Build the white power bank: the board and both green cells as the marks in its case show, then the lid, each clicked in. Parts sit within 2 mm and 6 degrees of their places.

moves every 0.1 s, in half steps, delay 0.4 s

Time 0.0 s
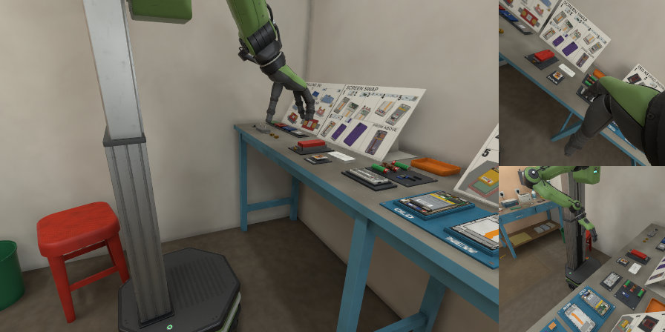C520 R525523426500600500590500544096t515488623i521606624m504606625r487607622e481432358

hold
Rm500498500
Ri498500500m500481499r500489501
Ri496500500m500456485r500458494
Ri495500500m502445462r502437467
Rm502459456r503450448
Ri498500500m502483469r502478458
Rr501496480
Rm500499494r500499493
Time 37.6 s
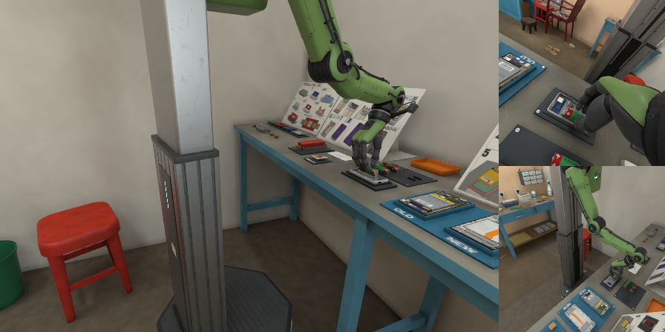C520 R594562437515598490407510464019t515530625i523563625m506564626r490541563e550489423

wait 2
R500502500t500506500i500495500m500494500
R500506500
R500508500t500506500i500495500m500494500
R500508500t500504499m499497499
R499508502t501512496i499494498m499494497r500500499
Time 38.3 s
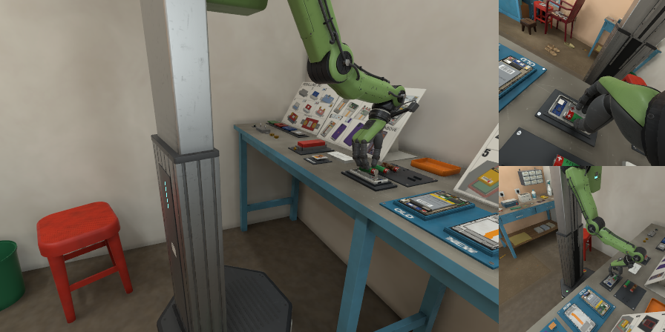C520 R593561437515598489407510465018t515530625i523563625m507564626r490540566e550489422

R497508500t501508497i500496499m500496498r500500497
R497510500
R497514497r500500497
R497518497r500501498
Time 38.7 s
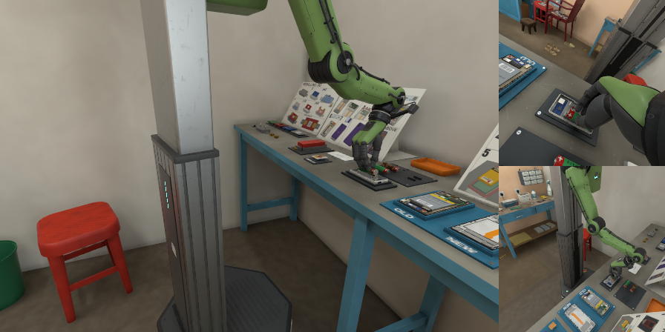C520 R594563437515598489407510465006t515536625i524558626m507557626r490540566e550489423

R498516499r500501498
R498516499
R496516499
hold
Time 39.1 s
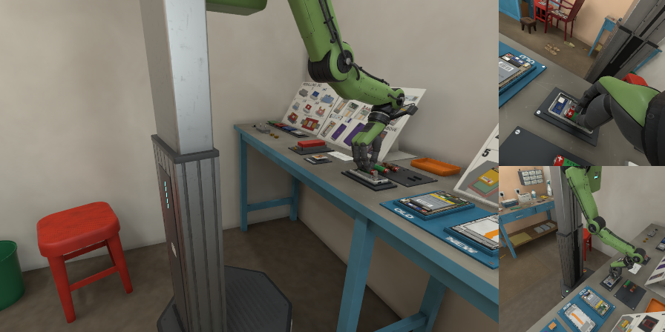C520 R593564437515598489407510465002t516539623i524555625m507557625r490540562e551489423

hold
R497500497i499500500m499497499
R498484499500502500500t499502499i500503500m499500499r500500501
R500472503496512492500t499495500i500507500m500505500r500499504
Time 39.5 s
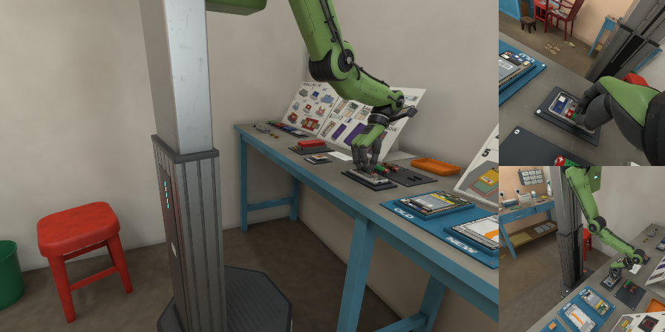C520 R593565437515598489407511465002t516538624i524554625m507556625r490541561e551488424

R502468507494526479500t499489502i501509501m500509501r500499505
R504480511490544468500t499489502i500508501m500508501r500499504
R507494511489558463500
R510500513492564460500
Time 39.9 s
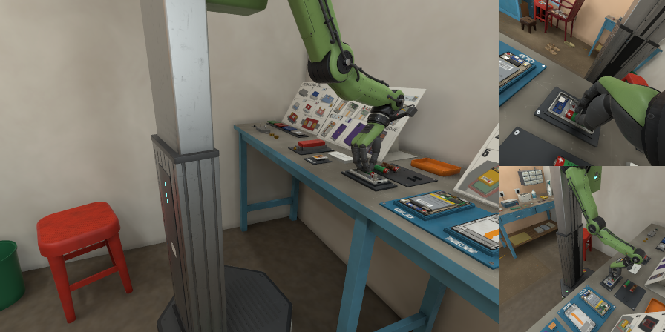C520 R593564436515598489407511465000t516541623i523555625m506555624r490541561e550489423

R511502515495566462500
R511502515498568465500
R513502516501568464500
R513502516504570467500
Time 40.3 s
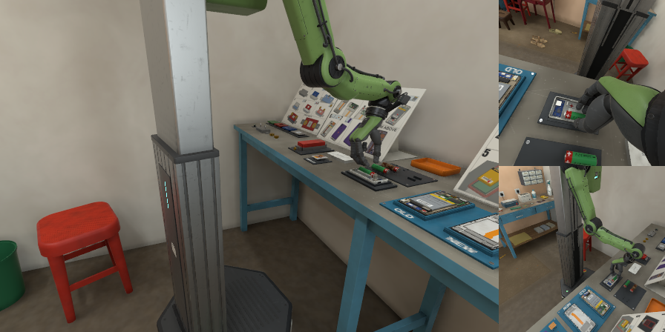C520 R595560438530592477405529492020t515530625i523564625m506564625r490540566e545492421

R513502513506570468500
R514502514510570469500
R515500513512570471500
R514500512515570473500
